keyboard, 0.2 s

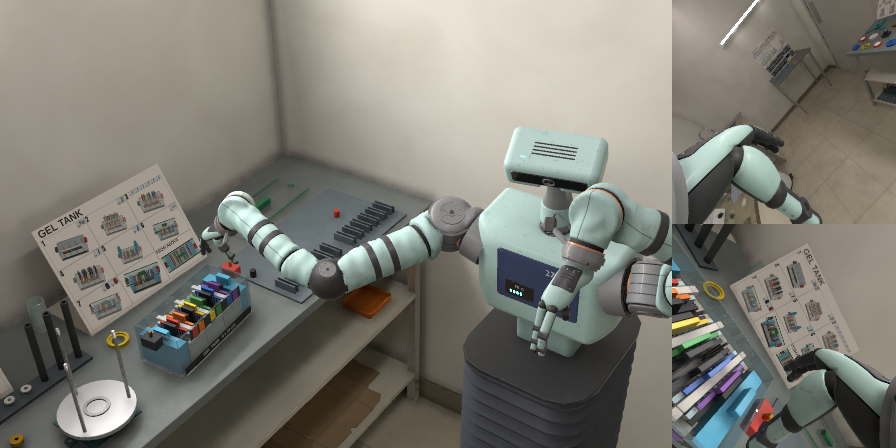R -347 1170 1705, 11 98 18, -86 0 51, 81, tips 13 -10 104, 18 88 105, 3 80 106. L 300 852 997, 0 100 0, 62 0 78, 81, tips 13 10 103, 18 -89 104, 3 -90 105. Base. Camera 2203, -2 54 84, 100 4 0

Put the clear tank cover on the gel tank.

R> middle 0 2 1
